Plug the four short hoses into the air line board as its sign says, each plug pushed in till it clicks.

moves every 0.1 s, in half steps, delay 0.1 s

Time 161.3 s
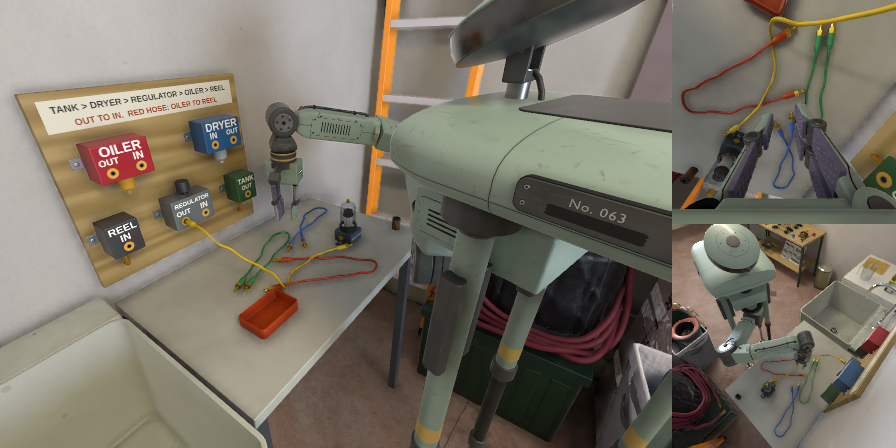C528 R467598453497600503404497526027e553557468

R595546547505582489500e581490483
R594550545505582489500e582494481
R587558541504576491500e569500482
R576566535505568493500e562506483
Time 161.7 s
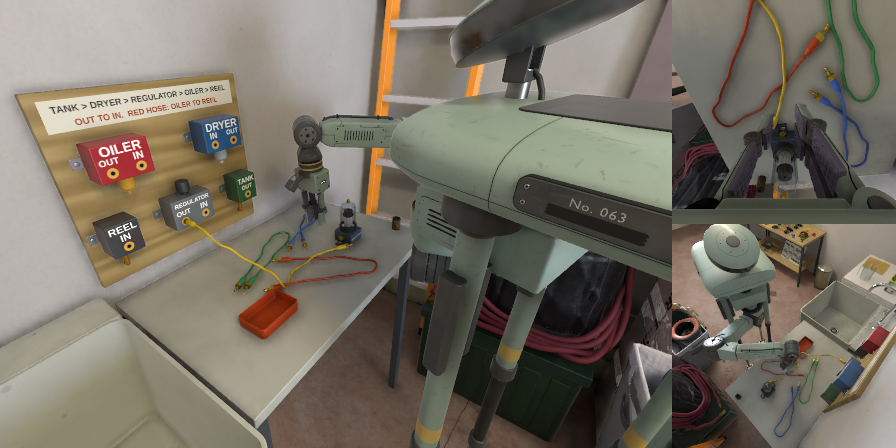C528 R487608462507600505434501575027e570555465

R558568527504552495500e546512489
R542564518503538497500e531514494
R522548509503520499500
R511532505501508498500
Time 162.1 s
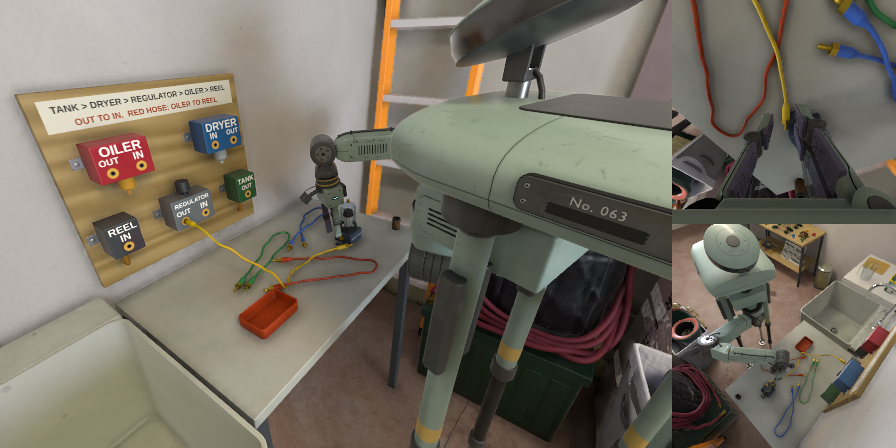C528 R498621467512599504463501593027e580557463

R504516502
hold
hold
hold
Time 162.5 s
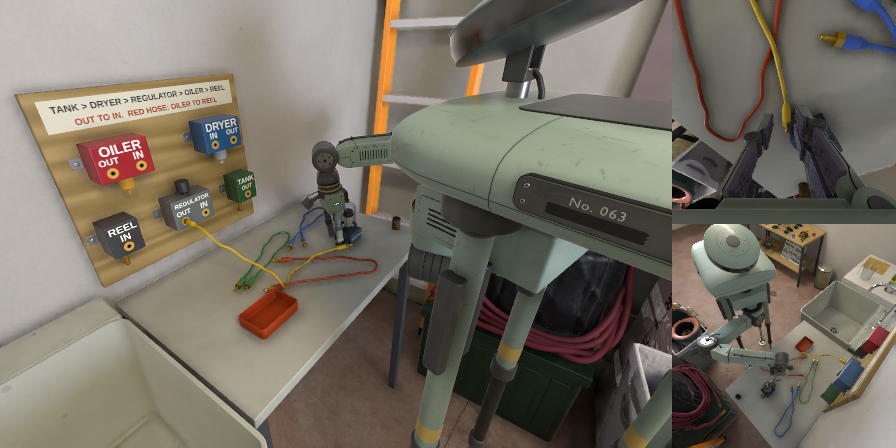C528 R499624468512599504464501593027e581559463

R489506495502494501497
R476516490502490501495
R466530483500486500500
R464540482499484502500
R476542490499488502500
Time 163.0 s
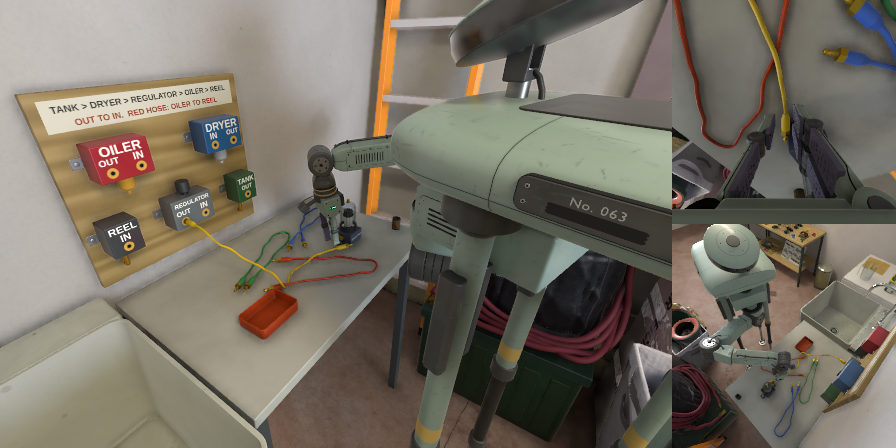C528 R495627466512599505459500591022e577561465

R491536496
R500522500
hold
R500502500
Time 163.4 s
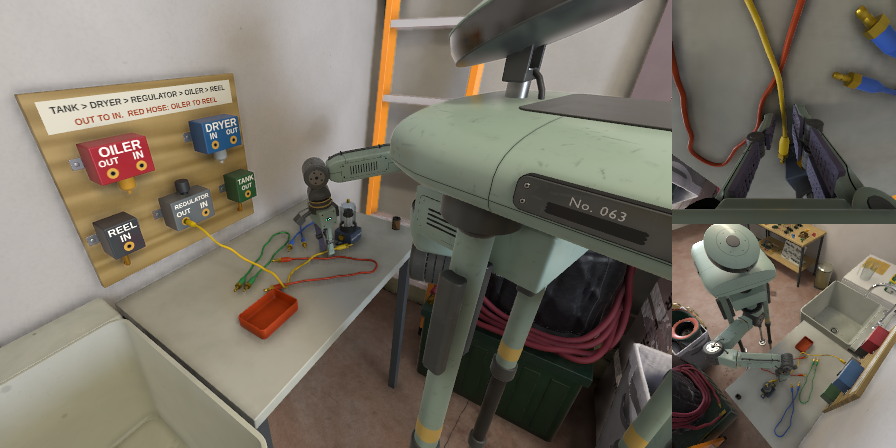C528 R492634465511599505454500589022e575565467

R500500500500500500485
hold
hold
hold
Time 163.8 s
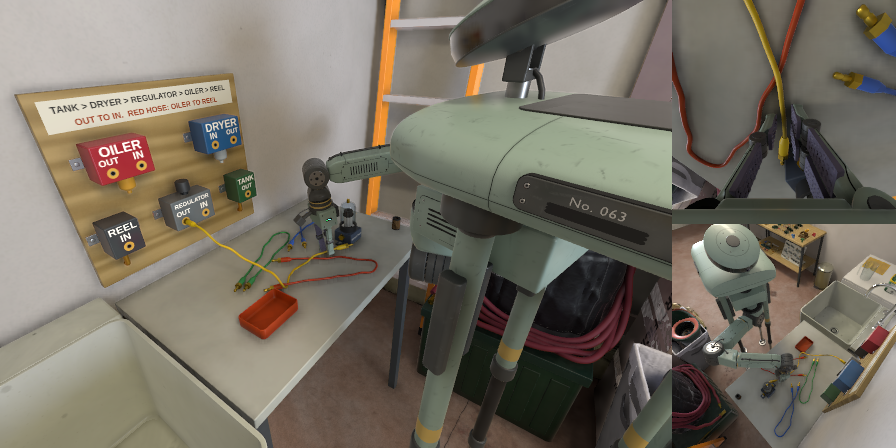C528 R492634465511599505454500589014e575565467

hold
hold
R501500498
R502500490
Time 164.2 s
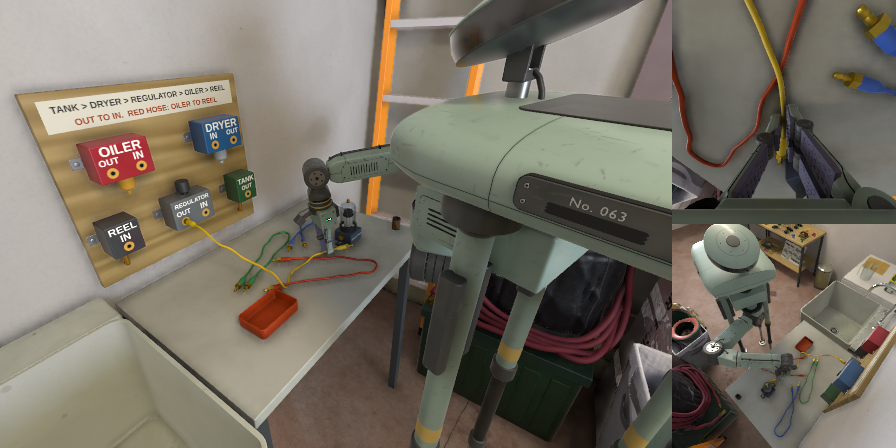C528 R492634465511599505454500589006e575565467

R505500483
R507500473e504490495
R506500470500500500520
R505498478
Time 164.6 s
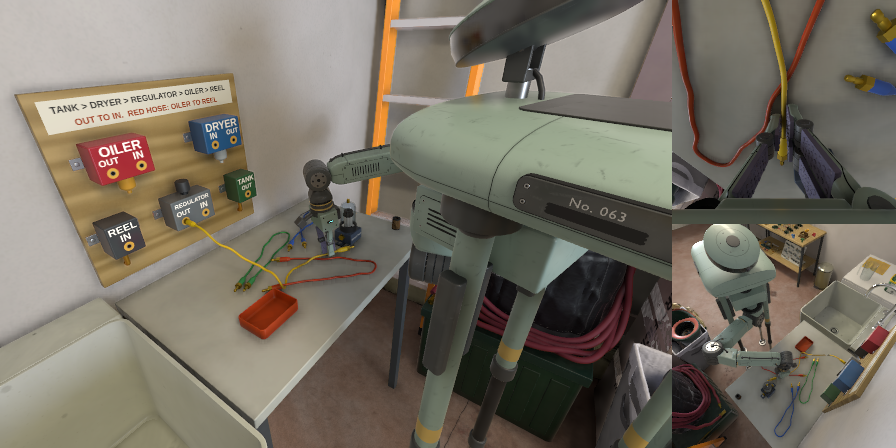C528 R493634460511599506454500589006e575564467

hold
hold
hold
R500502500
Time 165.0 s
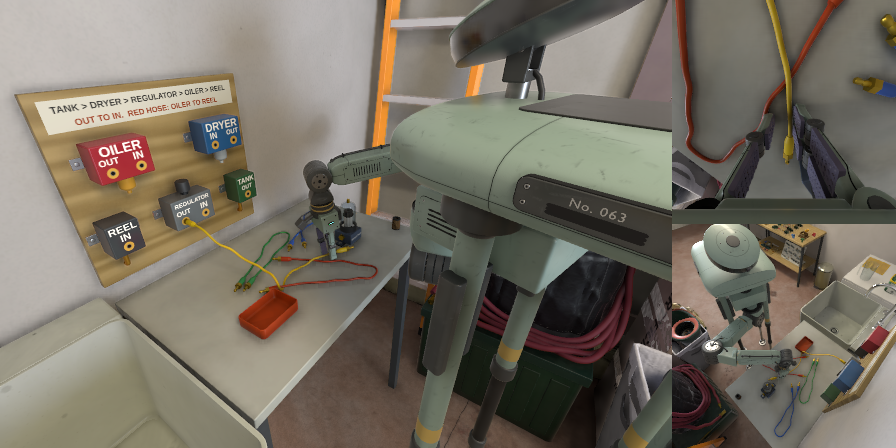C528 R493634459511599506454500589026e576563466

hold
hold
hold
R502502505
R508502512
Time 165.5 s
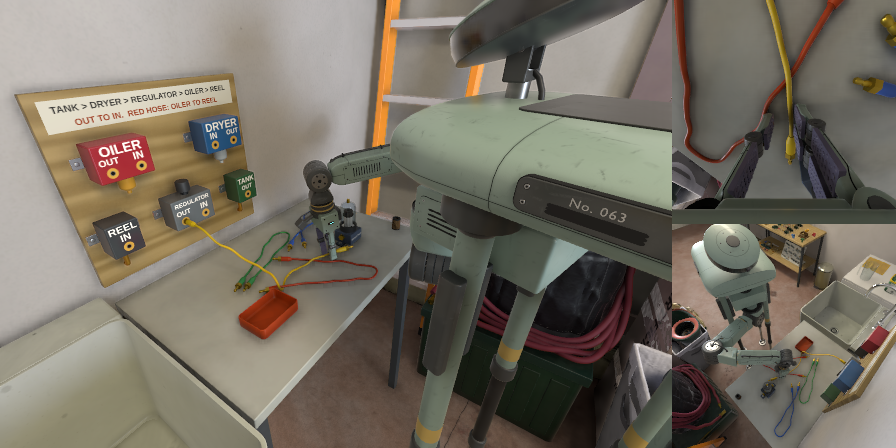C528 R493634459511599505454500589026e576563466

R518500519
R526498522
R529500519
R528502516501500498500
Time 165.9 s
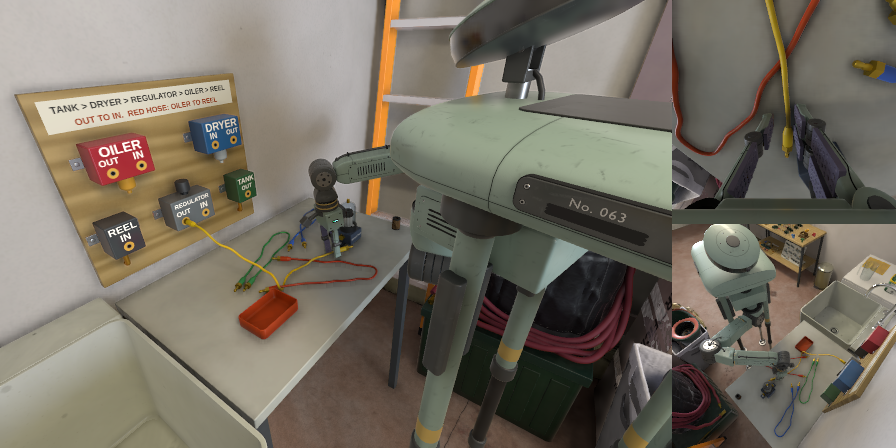C528 R497634462511599505454500589026e579564465

R516502509
hold
hold
R500500500500500500474
hold
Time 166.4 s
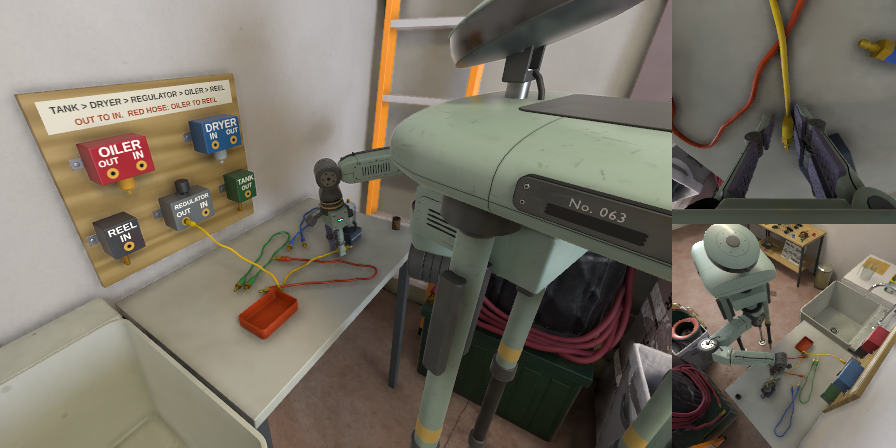C528 R500635464512599506454500589026e582564464

hold
hold
hold
hold
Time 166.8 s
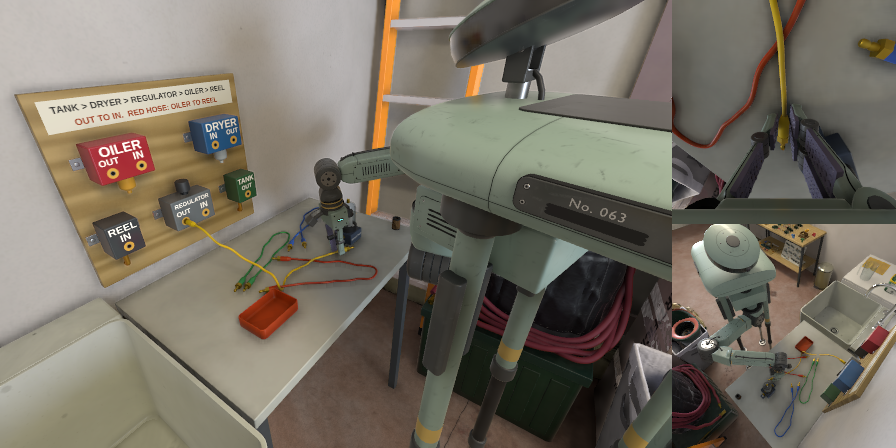C528 R500634464512599506454500589014e583564464

hold
hold
R498492499
R494486493
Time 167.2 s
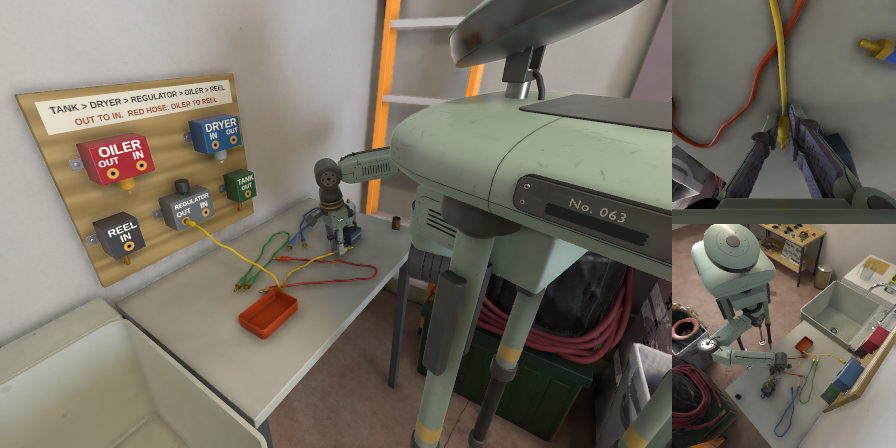C528 R500634464512599506454500589014e583564464

R483480478500496500500
R470480459499490502500e469484506
R448484434499478502500e444484515
R427490417497466501500e418490524
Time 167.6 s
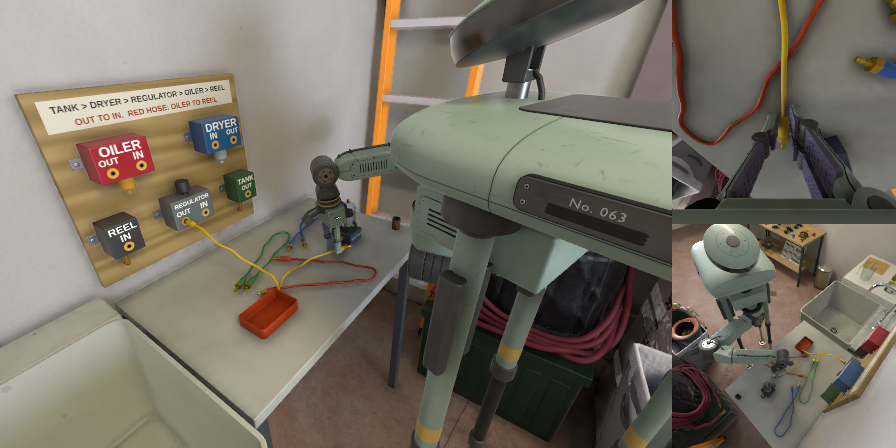C528 R497631460511599506451500587014e580562465

R413498408497456501500e393500526
R404498409497448503500e384504522
R400488414496444505500e382500512
R398474417496442505500
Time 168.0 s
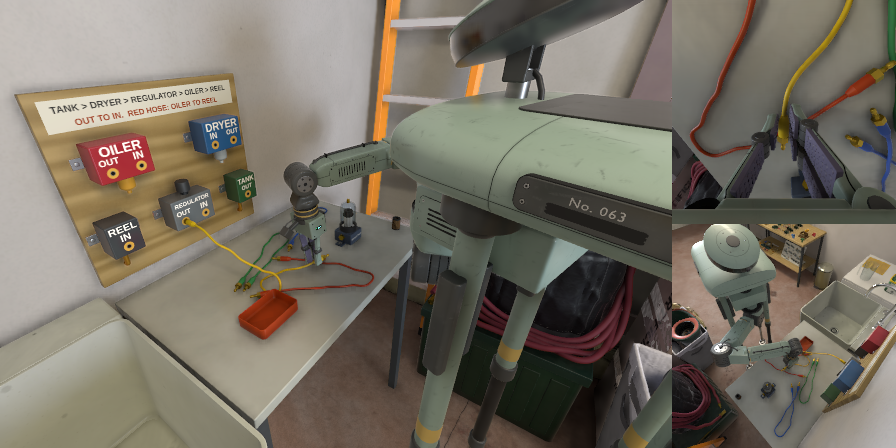C528 R480630442509599508428501570014e559561469

R403452426498440504500
R413432434498442504500
R420412442498442506500
R427400447498442506500e429470474
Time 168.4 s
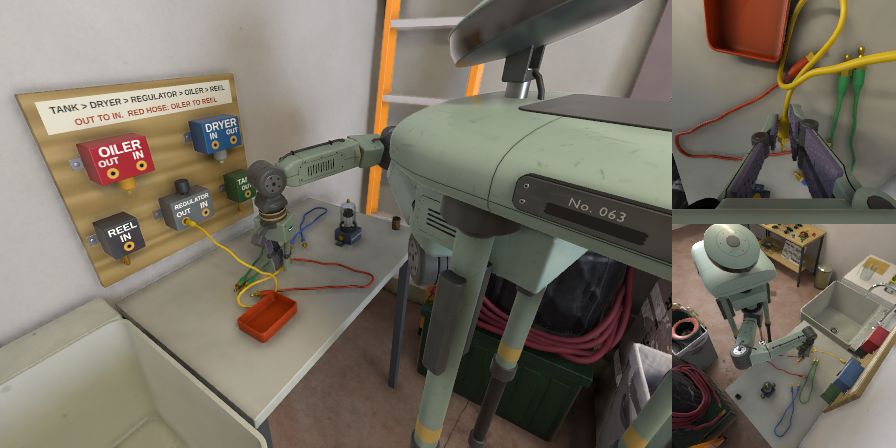C528 R461621427503600509406500535014e536559468

R432394451499442506500
R433388454499442506500
R435390459496444509500
R436390466492444514500e453484473
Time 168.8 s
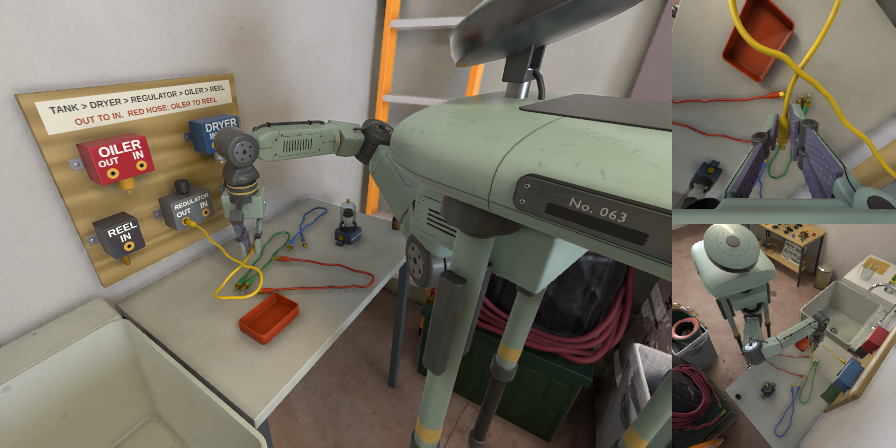C528 R446599416496600507400496494014e522554462

R434388472485442520500e463492480
R431388477483444525500e467500486
R427392488480446531500e467510490
R421396501481446535500e465514490
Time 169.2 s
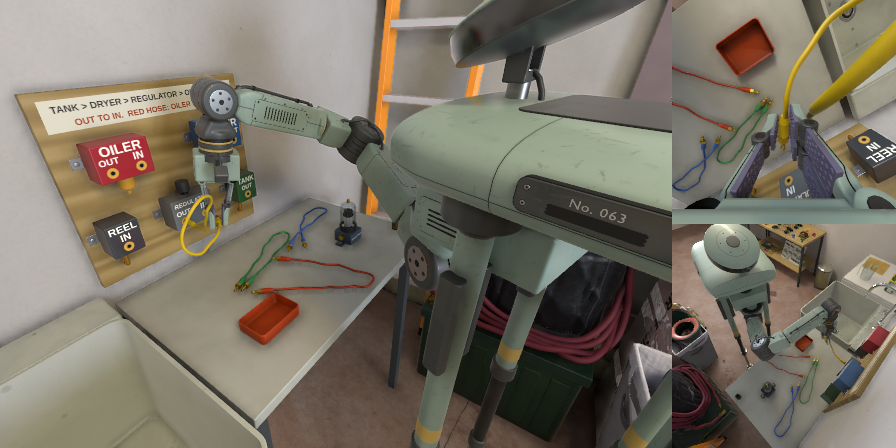C528 R433576410483598494412482456014e513552458

R417412521485450535500e464516487
R413426537488456532500e460512481
R415448546493468525500e459506478
R428470546497480518500e464500478
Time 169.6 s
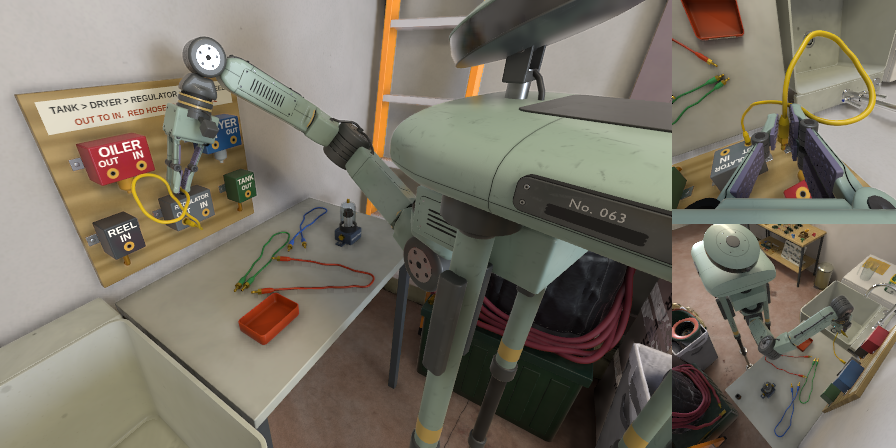C528 R416557412467591474439459432014e505554454

R449486537
R470498524500498504500
R486502513
hold
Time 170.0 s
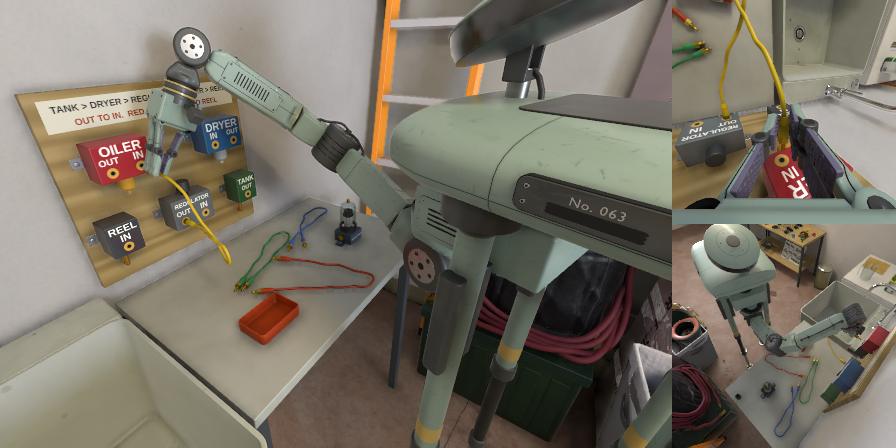C528 R405553419463588469450453427014e499554450

hold
R499500502
hold
hold
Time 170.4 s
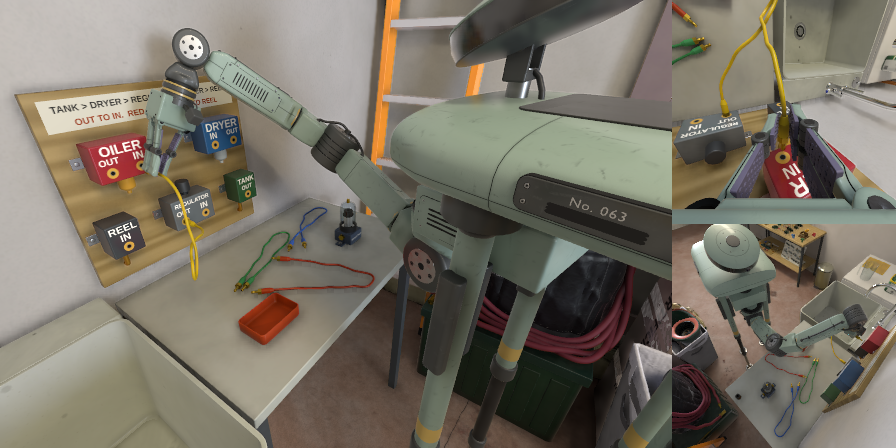C528 R404553420462587469450453427014e498554450

hold
hold
R499498502
R499494506502498501500
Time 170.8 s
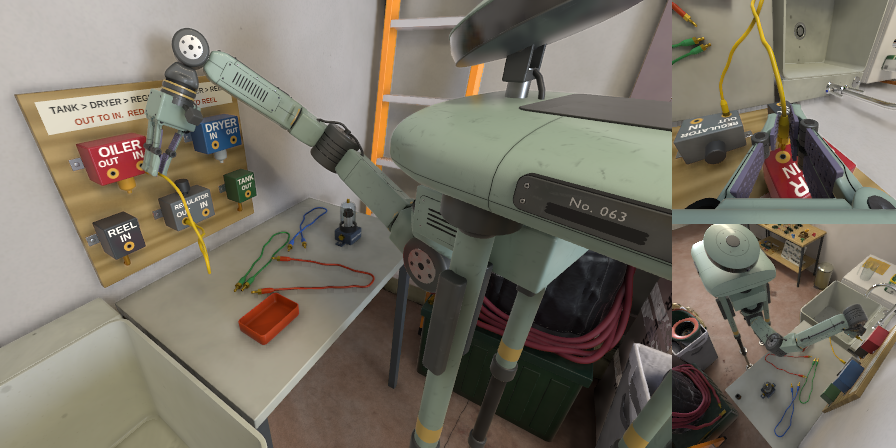C528 R404553420463587469450453427014e498554450

R496494509
R489498511
R485500511502500501500
R482500512
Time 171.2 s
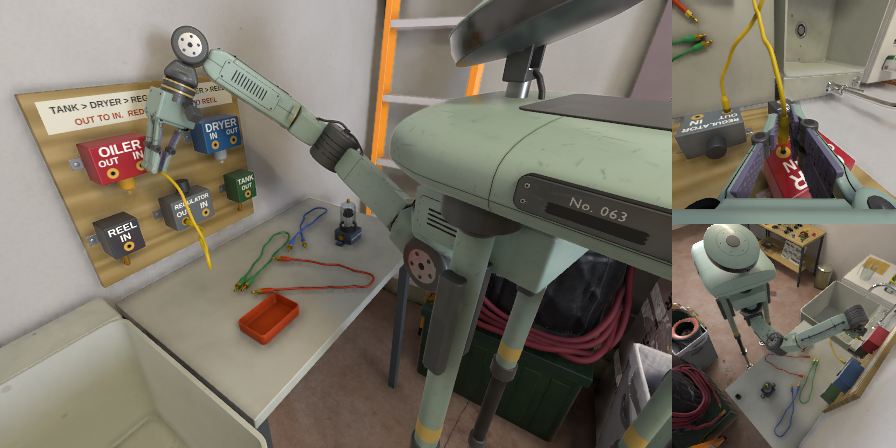C528 R403552421462588470451453427014e498553449

R481500514
R481502514501502503500
R478502515502504505500
R478502515504504506500
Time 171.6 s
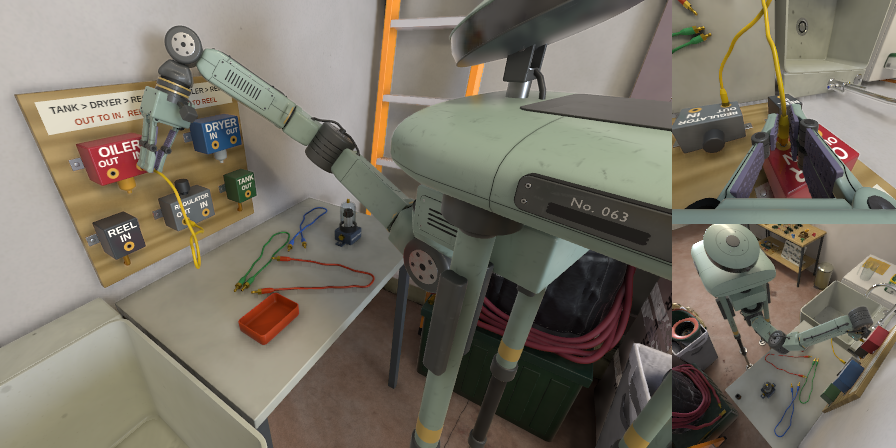C528 R400552424462588470451454426014e495552447

R478502515
R482502512
hold
R485504511
